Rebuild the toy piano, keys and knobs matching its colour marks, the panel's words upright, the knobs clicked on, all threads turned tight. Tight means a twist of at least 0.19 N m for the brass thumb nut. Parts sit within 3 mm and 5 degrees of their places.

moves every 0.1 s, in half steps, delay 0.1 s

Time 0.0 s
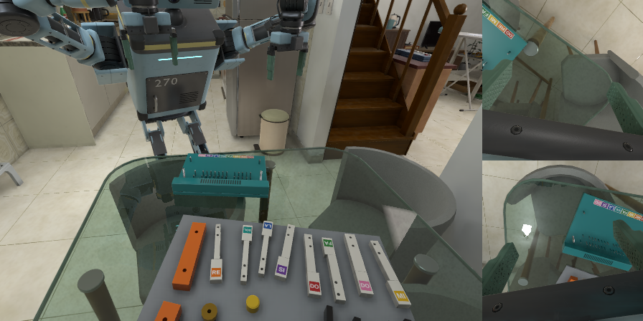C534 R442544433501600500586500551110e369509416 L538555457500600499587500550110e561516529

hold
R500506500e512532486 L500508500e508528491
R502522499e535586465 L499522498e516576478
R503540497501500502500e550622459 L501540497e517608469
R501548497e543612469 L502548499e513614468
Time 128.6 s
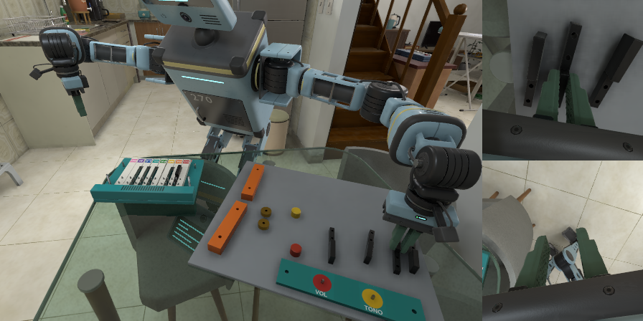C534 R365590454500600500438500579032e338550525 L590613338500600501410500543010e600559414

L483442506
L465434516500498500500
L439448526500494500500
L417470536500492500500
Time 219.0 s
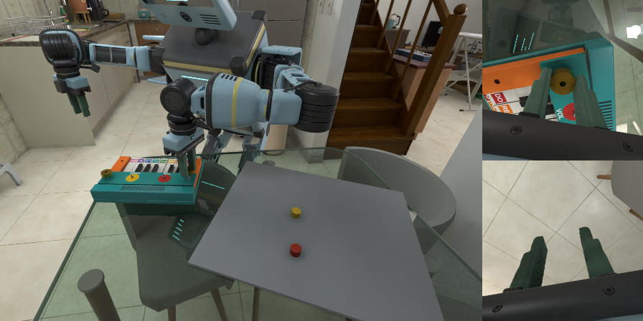C534 R368590449500600500590500456039e338552520 L467605391499600500456500410026e544553385

R548498434500472500500
R555500423500468500500
R557502418500466500500e520488401
R559502417500464500500
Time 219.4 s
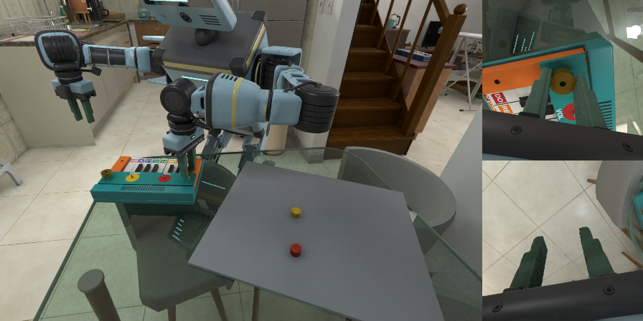C534 R380590432500600500598500480039e340550500 L467604391499600500456500410026e544553385

R559500417498464501500
R559500417498466501500
R559498417500466500500
R559500417500464500500
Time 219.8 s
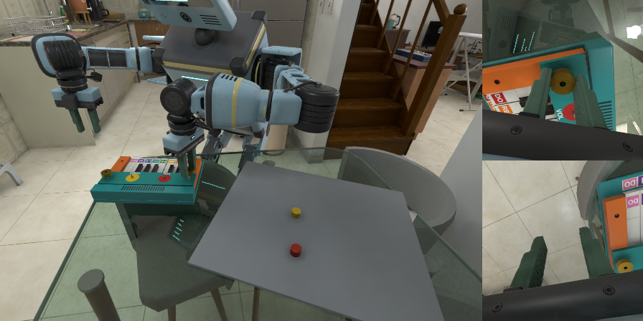C534 R393589414500600500600500507039e349549478 L467604391499600500456500410026e544553385

R558502420498466501500e554492421
R557508423498468501500e557492429
R552514426498468501500
R545526437498472501500
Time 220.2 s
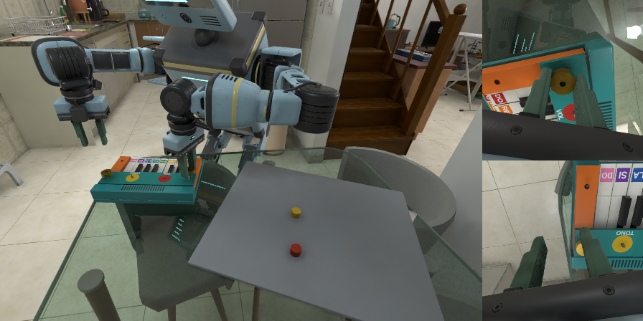C534 R404591399499600500596501529039e361548462 L467604391499600500456499410026e544553385

R534538451500480500500
R520540470500488500500
R508538487498494501500
R501524497
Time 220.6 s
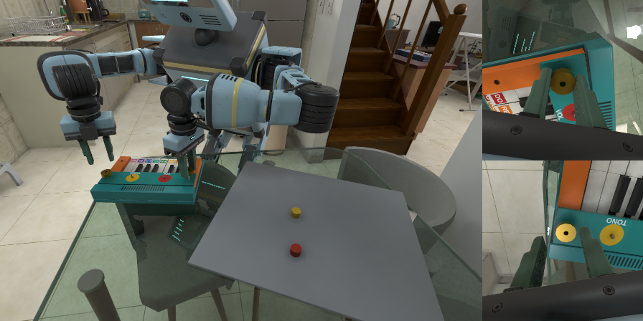C534 R409600391499600500592501539039e368552456 L467605391499600500456500410026e544553385

hold
hold
hold
R503510495 L499502498
R503520491501500497500 L498506494
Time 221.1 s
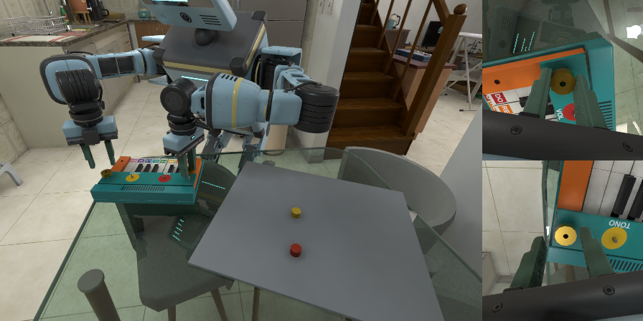C534 R409601391499600499592501539039e368553456 L467605391499600500456499410026e544553385

R503528491 L499510496
R502532493499500498500 L499512498
R503528495 L500512500
R501522497 L500510500
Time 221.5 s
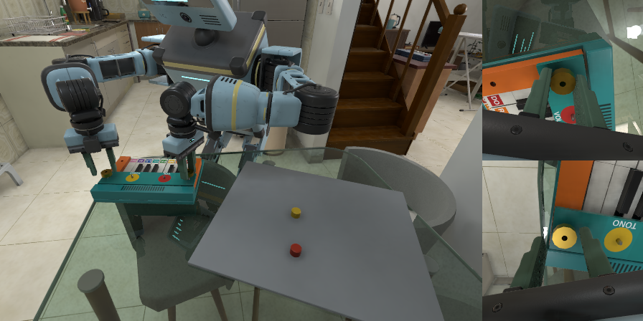C534 R410607389501600500592499539039e368557455 L466607390499600500456500410026e544554385

hold
hold
R500500500
hold
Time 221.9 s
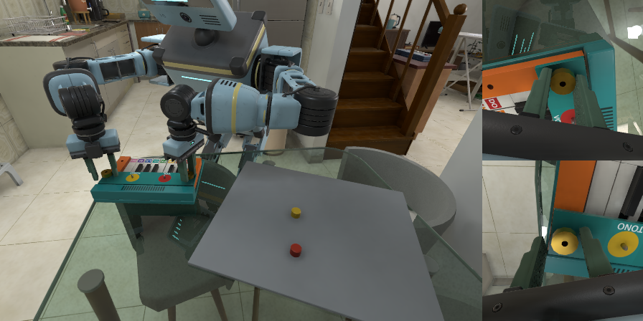C534 R410609389501600500592499539039e368557455 L466608390499600500456500410026e544555385

R500500500500500500480
hold
hold
hold
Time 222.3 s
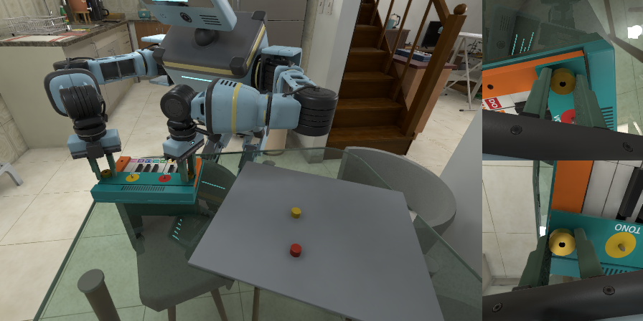C534 R411609389501600500592499539027e369558455 L466608390499600500456500410026e544555385

L502498499
hold
R496498499500500500490
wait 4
R496498499500524500500 L502500499500524500500
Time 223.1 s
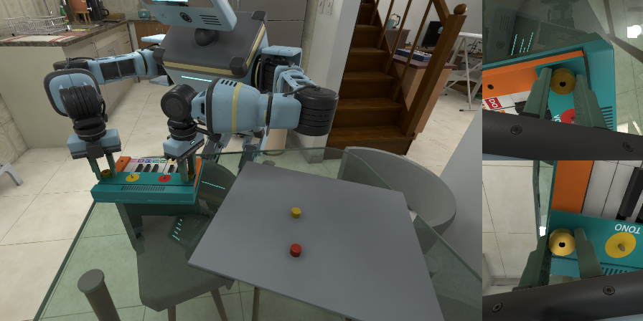C534 R411609389501600500593499537027e369558455 L466608390499600500454499411026e544555385

R496498499500552500500 L500500500500550500500
R496498499500578500500 L500500500499576498500
R496498499500598500500 L500500500499598498500e496496499
R496498499500608500500e498494501 L500500500500608500500
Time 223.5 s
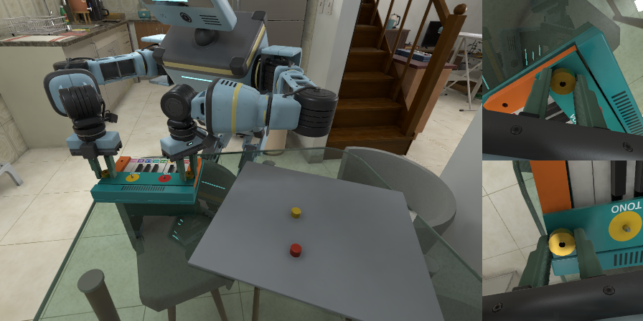C534 R410609389501600500599499486027e368558455 L466608390500600500416500446026e544555385

R497498499500610500500 L501498497500608500500
R497498499500610500500 L499498498500608500500
R499498498500610500500 L499498498500608500500
R499498498502610499500 L499498498500610500500e500498500
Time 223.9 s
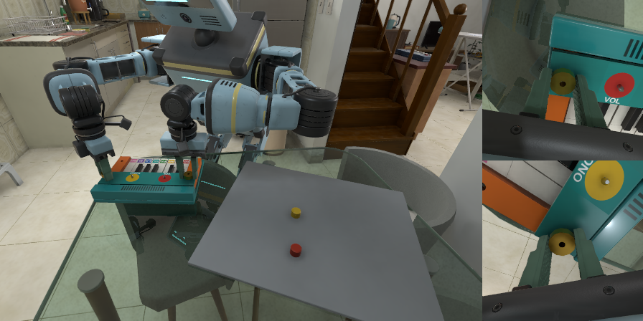C534 R410609390501600499557499418027e368558455 L467608390500600500403500525026e544556385

R501498497502610499500 L499498498501610502500
R501498497502610499500 L500498500500608500500
R501498497502610499500 L500498500502608499500
R502498499502610499500 L498498501502610499500e500498500
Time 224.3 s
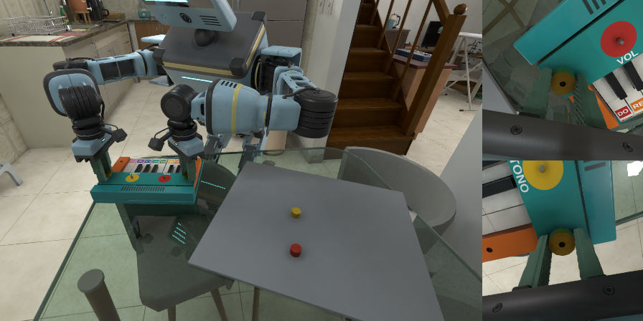C534 R410609389501600499479500402027e368558455 L467608390500600500453500588026e544556385

R502498499502610499500 L498498501500610500500
R502498499502610499500 L498498501502610499500
R501498497502610499500 L500498500502610499500
R501498497502610499500e501494497 L500498500502608499500e501498502
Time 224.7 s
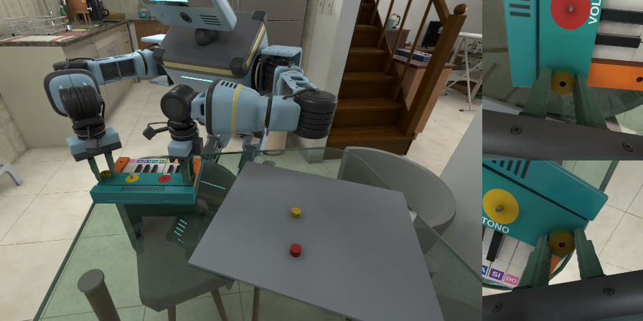C534 R410609389500600500414500449027e368558455 L467608390500600499534501594026e544557385

R501498497500610500500 L501498502502608499500
R499498498500610500500 L501498502502608499500
R499498498499612498500 L501498502502610499500
R497498499499610498500 L501498502502610499500e500496500
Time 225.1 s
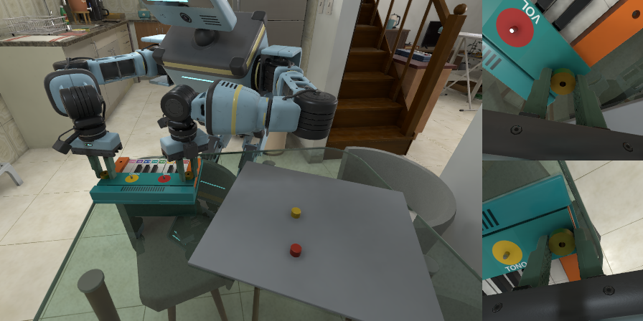C534 R411609389500600500404500529027e368558455 L466608390499600499592501540026e544557385

R497498499500610500500 L501498502502610499500
R496498499500610500500 L501498502502608499500
R496498499500610500500 L501498502502608499500
R494498500500612500500 L503498501501610497500
